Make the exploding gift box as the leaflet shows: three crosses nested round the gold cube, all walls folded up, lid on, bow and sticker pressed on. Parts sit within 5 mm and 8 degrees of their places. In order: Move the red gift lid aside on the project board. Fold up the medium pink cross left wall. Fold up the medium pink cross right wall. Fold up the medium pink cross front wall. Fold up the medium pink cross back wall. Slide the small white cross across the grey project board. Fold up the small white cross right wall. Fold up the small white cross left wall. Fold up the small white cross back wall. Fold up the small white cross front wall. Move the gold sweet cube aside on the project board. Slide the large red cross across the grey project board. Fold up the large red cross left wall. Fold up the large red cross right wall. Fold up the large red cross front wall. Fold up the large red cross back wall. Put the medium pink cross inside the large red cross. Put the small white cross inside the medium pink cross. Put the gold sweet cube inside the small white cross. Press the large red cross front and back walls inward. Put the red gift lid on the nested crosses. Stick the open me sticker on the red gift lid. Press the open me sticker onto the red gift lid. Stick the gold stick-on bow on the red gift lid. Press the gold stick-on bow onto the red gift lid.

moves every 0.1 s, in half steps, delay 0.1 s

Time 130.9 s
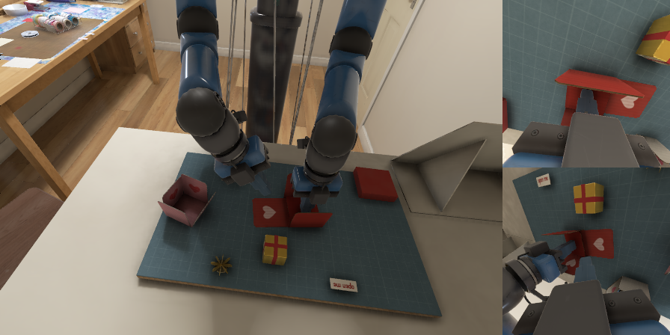C547 R518611338554584503416554496000e474558415 L543631339500600500400500495000e568562415

hold
hold
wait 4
L510484501
L519466501
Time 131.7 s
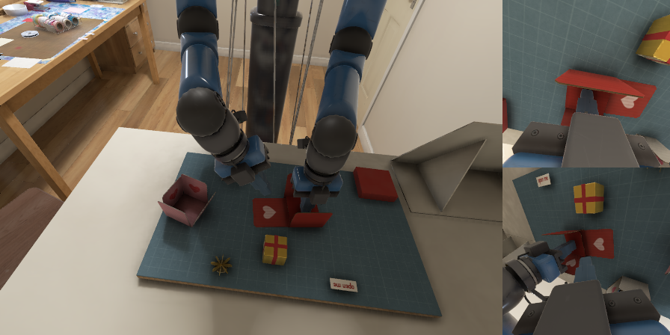C547 R518610338554584503416554496000e474558415 L543631339500600500400500495000e568562415

L528462501
L538470502
L545482503
L542490502
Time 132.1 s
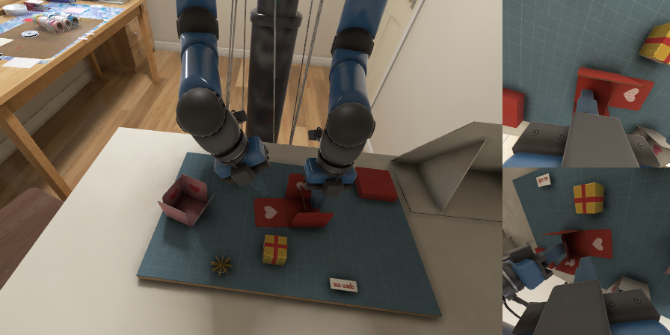C547 R518611338554584503416554496000e474558415 L549624339500600500400500495000e570563417

L539492501
R496504500500500504500 L533484502
R484526500500500525500 L519454506
R472548499498500547500 L503426510501500502500
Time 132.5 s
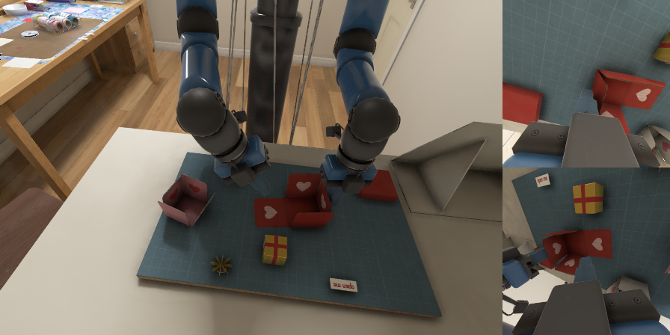C547 R518611338553585503415553496000e474558415 L558621340500600500400500495000e572563419

R467556498496500559500 L472436506499500507500
R467556498496500559500 L446462502499500510500
R472544499496500548500 L444492494500500509500
R479532500498500533500 L458512486
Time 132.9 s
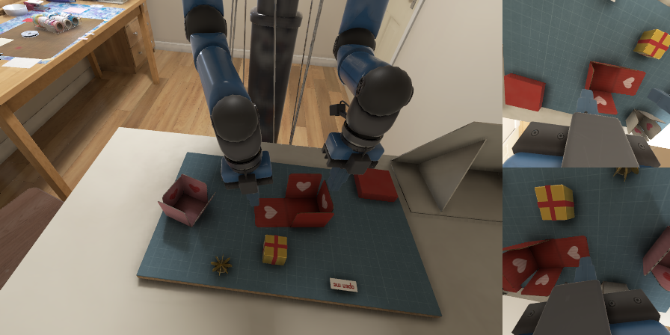C547 R511623338516599501401516495000e480556413 L553609341495600499400495495000e572563419

R487516498499500519500 L478512489502500504500
L492504498
hold
hold
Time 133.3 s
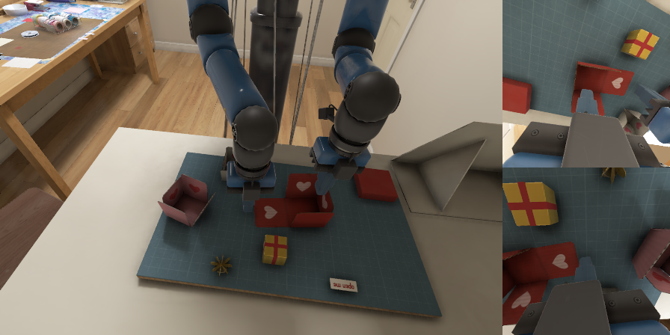C547 R508627337500600500400500495000e482555412 L547611339492600500400492495000e570563416

hold
hold
R502502499 L502540499
L502582499
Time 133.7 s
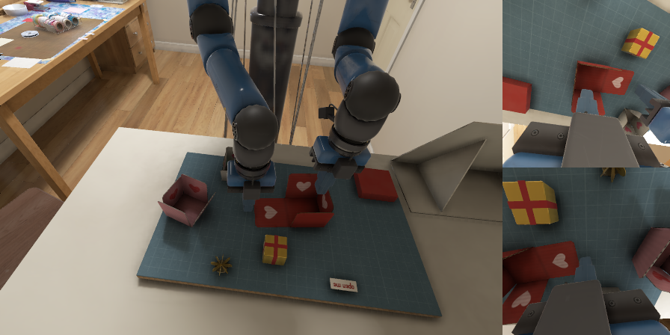C547 R508627337500600500400500495000e482555412 L547610339492600500400492495000e570563416

R503502501 L504594500
R503500501 L504584500
L503556501
R500502500 L501528502499498503500
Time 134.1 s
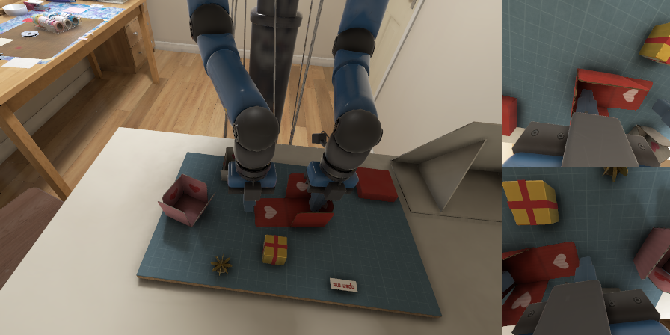C547 R509627337500600500400500495000e483555412 L548629339492600500400492495000e571563416

R500516500 L500508500497498515500
R502528499 L501502502497500531500
R503526501 L501502502498500538500
R506516499 L501502502499500539500
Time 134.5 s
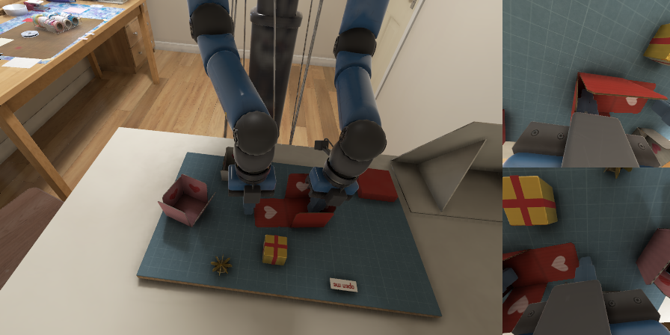C547 R509631338500600500400500495000e483555411 L548632339480598499402480495000e572563418

R511508499 L501502502499500539500
R513502499 L501502502499500535500
R510502501 L501502502500500521500
R507500501
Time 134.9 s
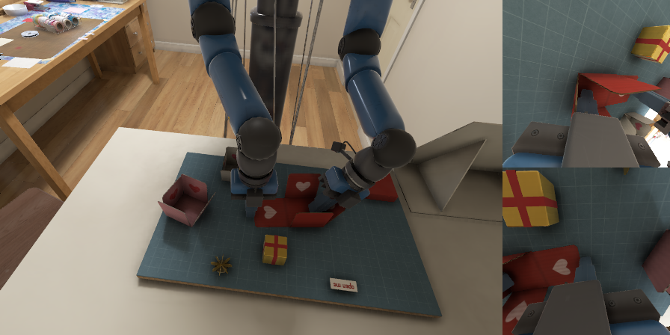C547 R510633337499600500400499495000e484554410 L548631339453588497412453495000e576563419

R507492501
R507482501 L498506501
R510468501
R517456502
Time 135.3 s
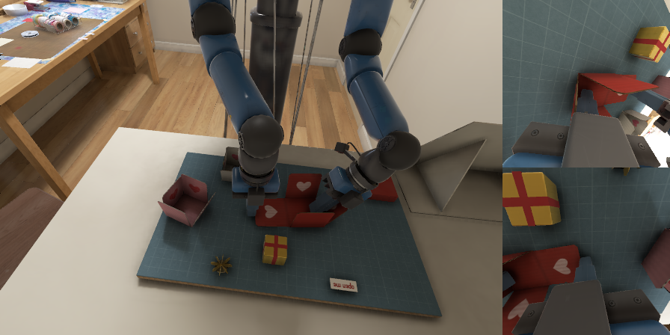C547 R510631337499600500400499495000e484554411 L548631339450587497413450495000e576563419

R528448501
R539448501501498497500
R549464503501498486500
R558482502503500476500
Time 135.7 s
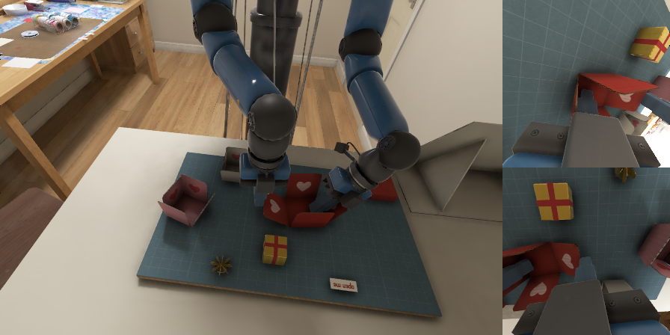C547 R515620338499600500400499495000e485554411 L548631339451587497413451495000e576563419

R563498502503500471500
R562502500501500468500
R554510503502500467500
R542514502502500470500
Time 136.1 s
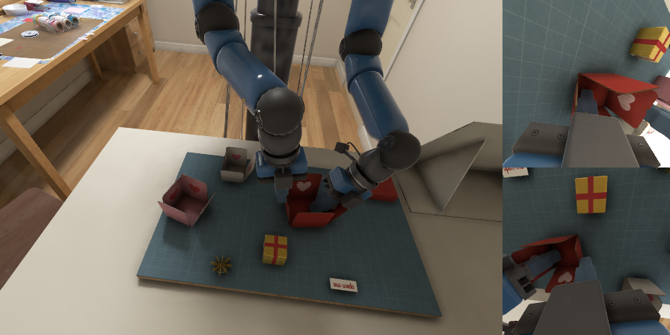C547 R529618338520598501402520495000e486554411 L548631339450587497413450495000e576563419

R537518500501500481500
R533522502
R525518500
R515514499 L501498502
